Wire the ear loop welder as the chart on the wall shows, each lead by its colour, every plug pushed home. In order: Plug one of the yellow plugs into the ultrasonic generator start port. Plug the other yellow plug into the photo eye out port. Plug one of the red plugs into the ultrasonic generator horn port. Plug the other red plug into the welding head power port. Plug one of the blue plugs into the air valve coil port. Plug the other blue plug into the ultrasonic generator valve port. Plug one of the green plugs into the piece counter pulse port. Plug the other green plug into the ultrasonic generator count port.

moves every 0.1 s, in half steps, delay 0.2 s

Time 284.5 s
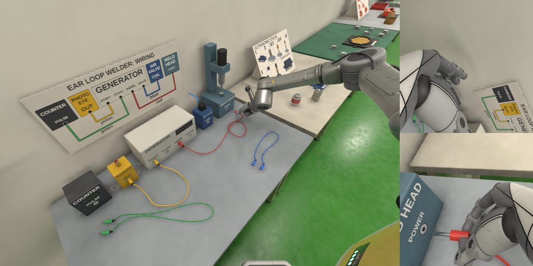C546 R540672446431569524564541565001t518539622i521564624m507548568r489547560e620579378 L406564257511514598590456496104t509510633i525388635m506387635r489387631e440618161

Rt502515494
Rt502515494
Rt502515494
Rt502515494
Rt502515494
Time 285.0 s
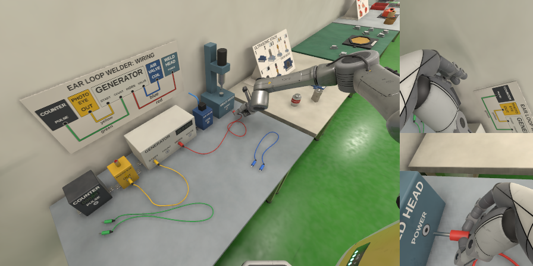C546 R539673447432569526566541564001t518539622i521564624m507548568r489547560e617581379 L406564256511514598590456496104t509510633i525388635m506387635r489387631e441618161

R498498499500502500500t502515494
R495498503498506499500t502515494
R490498508499510498500t502515494
R487498511499510498500t502515494
R487498511499508498500t502515494
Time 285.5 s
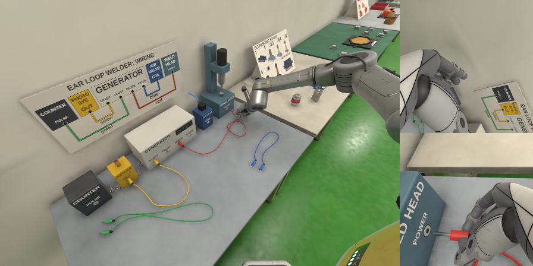C546 R538673448433570527568541561001t518539622i521564624m507548568r489547560e616581379 L407564256511514598590456496104t509510633i525388635m506387635r489387631e441618161

R489498510t502515494
R490498508t502515494
R494498507t502515494
R497498503t502515494
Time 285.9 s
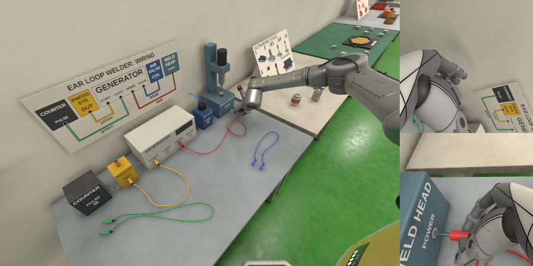C546 R535673450436571529571540558001t518539622i521564624m507548568r489547560e611583380 L406564257511514598590456496104t509510633i525388635m506387635r489387631e441618161

Rt502515494
Rt502515494
Rt502515494
Rt502515494
R501498498t502521491i502480489
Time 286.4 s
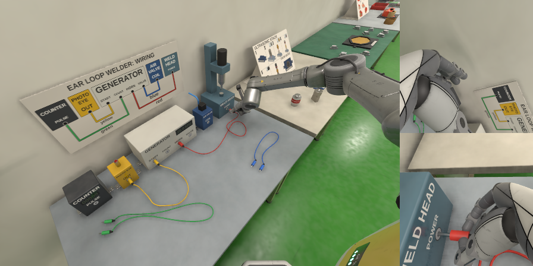C546 R534673451436571530571540558001t518539622i521564624m507548568r489547560e609583380 L406564256511514598590456496104t509510633i525388635m506387635r489387631e441618161

R500498500t502522490i502478487
R500498500t503523489i503478487
Rt502523489
R500498500t502523489
R497498503t503523490
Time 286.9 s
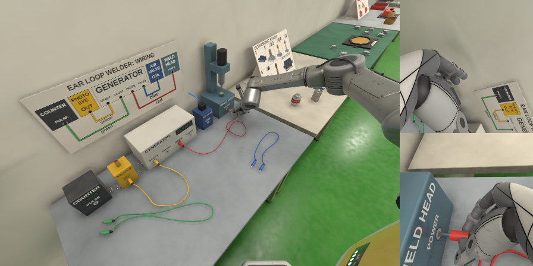C546 R534673452436571530571540558001t518539623i520563624m507548568r489547560e609584380 L406564256511514598590456496104t509510633i525388635m506387635r489387631e441618161

R494498507t502523490
R494498509t502523490i504479488
R492498508t502524489
R494500507t502524489
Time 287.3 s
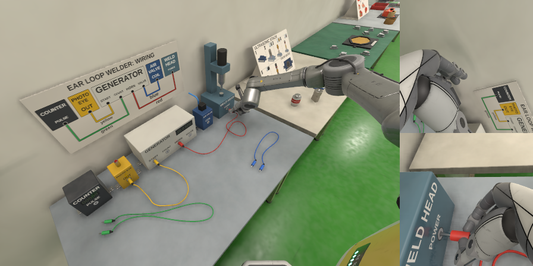C546 R533673452436571529571540558001t518538622i519563623m507548568r489547560e608584380 L407564256511514598590456496104t509510633i525388635m506387635r489387631e441618161

R494498507t502524489
R494498507t502523490
R494498509t502524490
R491498510t502524490
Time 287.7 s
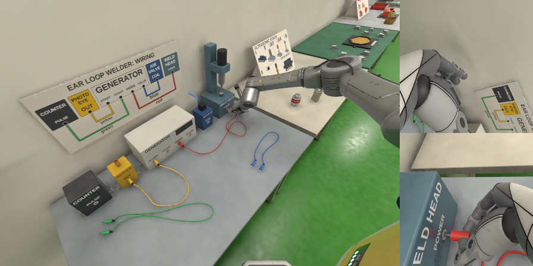C546 R532673453436571529571540558001t518538622i519563623m507548568r489547560e607585380 L406564256511514598590456496104t509510633i525388635m506387635r489387631e440618161

R489500512t502524490
R486500513t502524489
R484500514t502524489
R487498511t501524489
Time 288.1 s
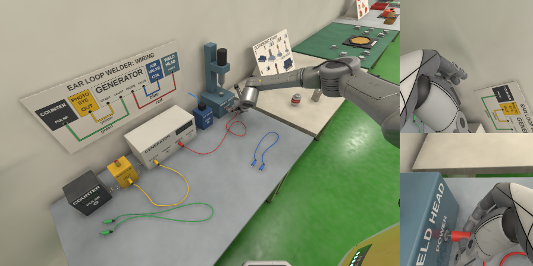C546 R531673454436571530571540558001t518538623i519562623m507548568r489547560e606585380 L407564256511514598590456496104t509510633i525388635m506387635r489387631e440618161

R492498508t501524490
Rt501524490
Rt501524490
Rt501524490
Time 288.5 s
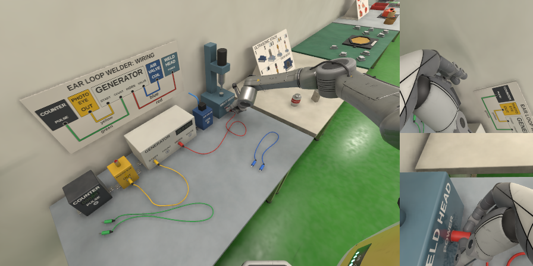C546 R530673456436571530571540558001t518538622i519562623m507548568r489547560e604586380 L407564256511514598590456496104t509510633i525388635m506387635r489387631e440618161

Rt501524490
R495498505t500512495i502489495
R498498501t500500499i500499500
R500498500t500499500i500501500
hold
Rt500500501i500501500
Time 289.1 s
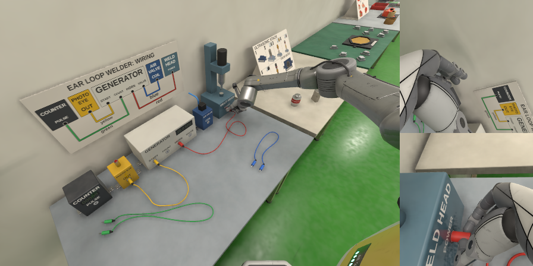C546 R530673456436571530571540558003t517536622i519563623m507548568r489547560e604586380 L406564256511514598590456496104t509510633i525388635m506387635r489387631e440618161

R502496494t500499500i500501500
R506490491t499495500i499505500m500500501r500500501
R509484488t499494500i499507500m500499506r500498505
R515476483t499496500i499506500m500498508r501497507
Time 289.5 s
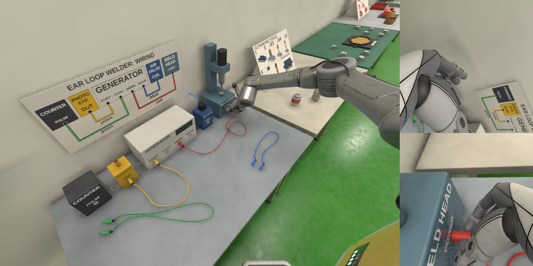C546 R530673456436571530571540558006t517535623i519566624m507548568r489547560e604585380 L406564256511514598590456496104t509510633i525388635m506387635r489387631e441618161

R520468478i500502500m500499508r500497507
R528458472499498502500m500500506r500499506
R533448467499494502500
R539442462501486502500m500500502
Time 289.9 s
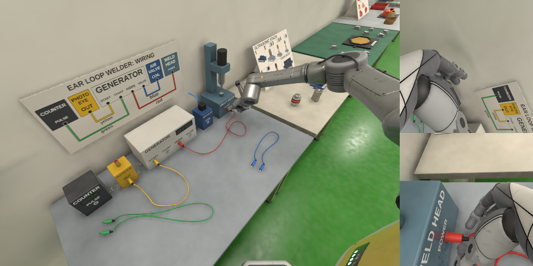C546 R534666451435570530571540558013t516530623i518572623m507547578r489543569e612579380 L406564256511514598590456496104t509510633i525388635m506387635r489387631e441618161

R539440461505480505500r500500501
R539444462504476507500m500500501
R535450468504474507500
R527460474504476507500
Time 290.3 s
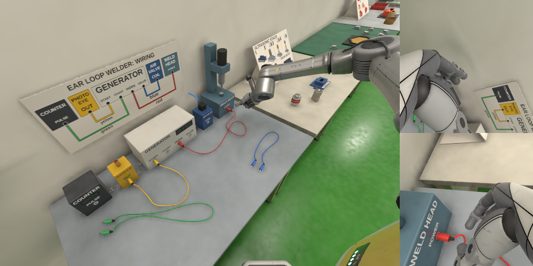C546 R541655444431568525563540566013t516530623i518571623m507547579r489543571e624571378 L407564256511514598590456496104t509510633i525388635m506387635r489387631e441618161

R517472482503484505500
R509482490501490502500
hold
R502498499
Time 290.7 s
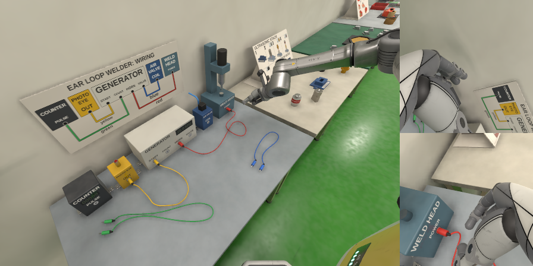C546 R546647439425565516551540576013t516530623i518571623m507547580r489543571e636563373 L407564256511514598590456496104t509510633i525388635m506387635r489387631e441618161

hold
hold
B500497500
B500487500
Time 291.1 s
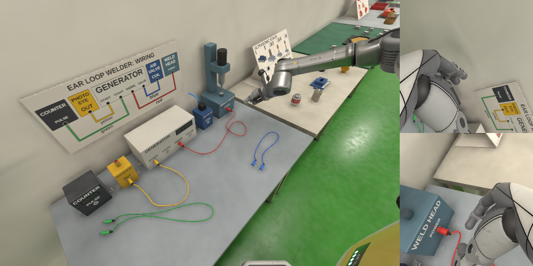C546 R546647439425564515550541576013t516530623i518571623m507547580r489543571e636563373 L406564257511514598590456496104t509510633i525388635m506387635r489387631e440618161

B501473499
B501459499
B501449499
B501443499
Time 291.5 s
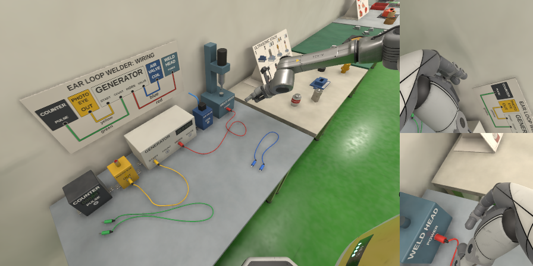C546 R554646446425565516551540576013t516530623i518571623m507547580r489543571e644563381 L413564264511513598590456496104t509510633i525388635m506387635r489387631e448618170

B501441498
B501443498
B501449499
B501458499
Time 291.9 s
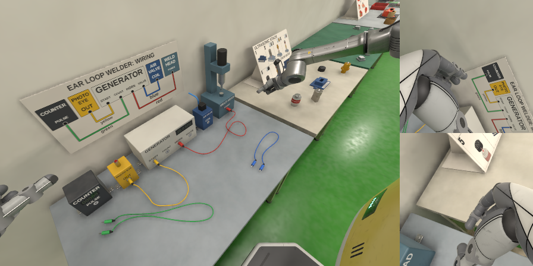C546 R571647463425564516551541576013t516530623i518571623m507547580r489543571e658563394 L430564282512514598590456495104t509510633i525388635m506387635r489387631e461618183

B500469499
B500483499
hold
hold
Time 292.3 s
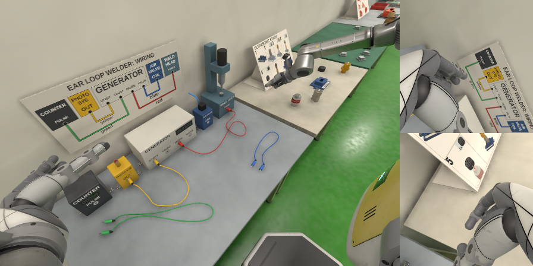C546 R584648475425564516551541576013t516530623i518571623m507547580r489543571e672563407 L442563294512514598590456495104t509510633i525388635m506387635r489387631e474619197

hold
hold
hold
hold
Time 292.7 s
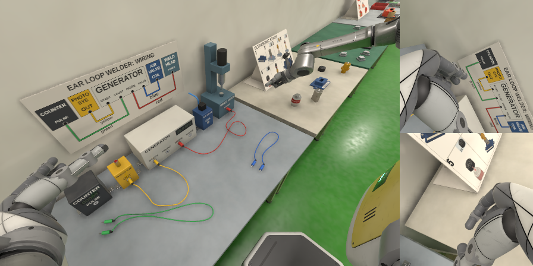C546 R583647475425565516551540576013t516530623i518571623m507547580r489543571e673563408 L441564293512514598590456495104t509510633i525388635m506387635r489387631e475618198

hold
hold
R497500487500496500500t500502499i500499500
R494502476500490500500t500503499
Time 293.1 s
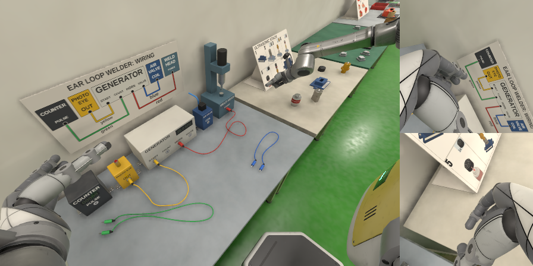C546 R584647475425564516551541576013t516530623i518571623m507547580r489543571e673563408 L442564294512514598590456495104t509510633i525388635m506387635r489387631e475618198

R490506458502482499500t501506498i501495498m500500498r500500498
R483510438502476499500t500499500i499500500m500501500r501500500
R478514424502470499500t500503500i500496499m500500499r500500499
R474516415502464499500t500498501i500500501m500500501r500500501
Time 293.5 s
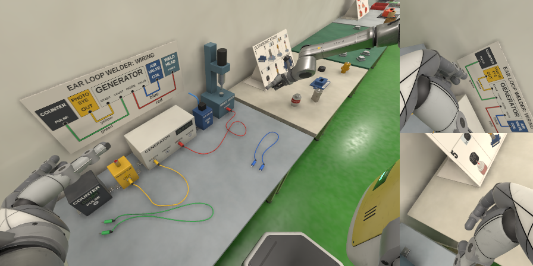C546 R582648468424565509544539581007t517534621i519569622m507547579r489543570e674562408 L442564294512514598590456495104t509510633i525388635m506387635r489387631e475618198

R473518412502462499500i500500501m500500501
R473518412502462499500
R474516411502464499500
R474516411502464499500
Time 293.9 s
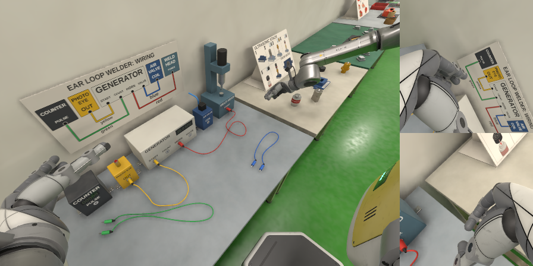C546 R576652449425566491521537590009t517533622i518569624m507547580r489543571e676562406 L442564294512514598590456495104t509510633i525388635m506387635r489387631e475618198

R475516413502462501500e490506506
R474516417503464503500e488508507
R475516419507464504500e488516507
R477518422509464506500e490522508
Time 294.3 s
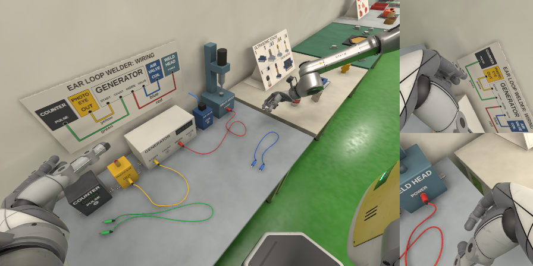C546 R570656429431567472496534594010t517532622i518569624m507547580r489543571e676564407 L442564294512514598590456495104t509510633i525388635m506387635r489387631e475618198

R478516426509466506500
R479514429510466509500
R479514429510466509500
R479516429510466509500
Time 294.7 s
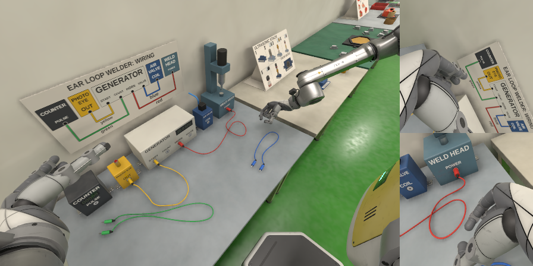C546 R565660412437566459470527591010t517532622i518569624m507547580r489543571e674568408 L442564294512514598590456495104t509510633i525388635m506387635r489387631e475618198

R477516428510466509500e489538503
R477516428510466509500e487542503
R479516429510466511500
R479514430510468511500
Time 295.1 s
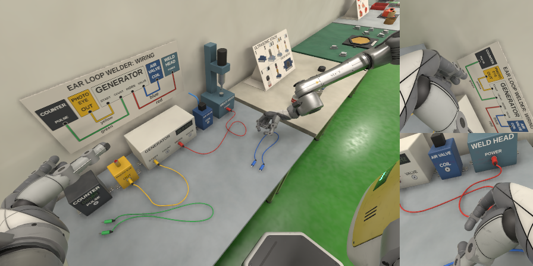C546 R561664396445566449445517582010t517532622i518569624m507547580r489543571e673575408 L442564294512514598590456495104t509510633i525388635m506387635r489387631e475618198

R479512437508470508500
R484510442507474506500
R490506460505482505500
R494504476503488503500
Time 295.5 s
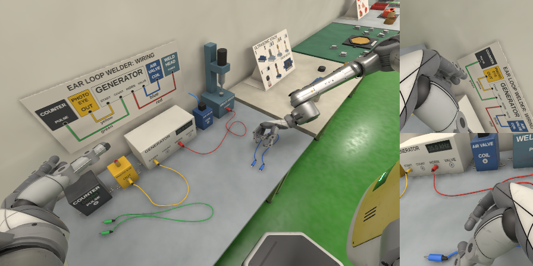C546 R556667381453567442426507567010t517532622i518569624m507547580r489543571e668582409 L442564294512514598590456495104t509510633i525388635m506387635r489387631e475618198

R499502487
hold
hold
hold
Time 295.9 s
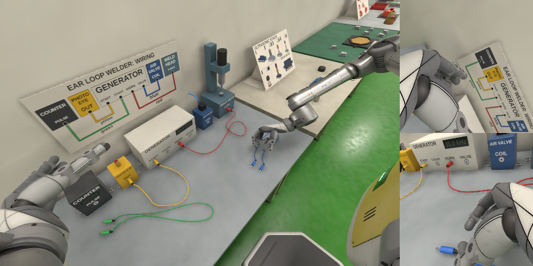C546 R555668376457567440421505562010t517532622i518569624m507547580r489543571e664583411 L442564294512514598590456495104t509510633i525388635m506387635r489387631e475618198

R496504493501500498500
R489512485503498497500
R482522475506498493500e480538499
R477530467507498489500e478550496
R479532468505498489500e477552494
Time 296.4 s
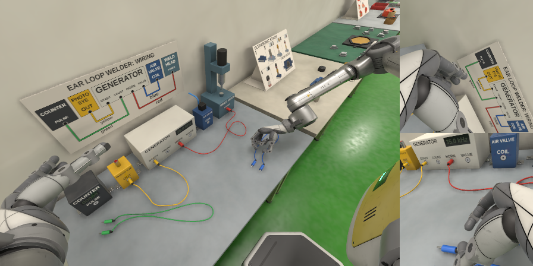C546 R553670374459569441421505561010t517532622i518569624m507547580r489543571e662588411 L442564294512514598590456495104t509510633i525388635m506387635r489387631e475618198

R484530475504498491500e479544494
R490528483e483532495
R494522490t500501500i500498500e488522497
R499514496e495516497
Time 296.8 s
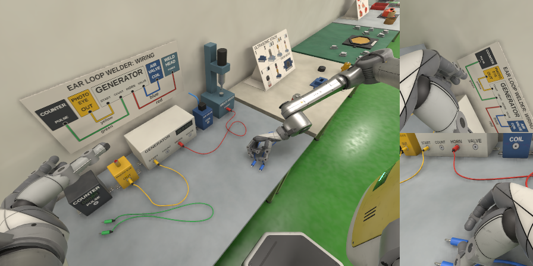C546 R549678368465574442420509560010t517532622i518569624m507547580r489543571e657597409 L442564294512514598590456495104t509510633i525388635m506387635r489387631e475618198

R501508498t500504499i500495498e499510498
R495502505t500501500i500498500e489500503
R489500510502500501500i500499500e484496506
R487502509505500505500t500505499i501495498m500500499r500500499
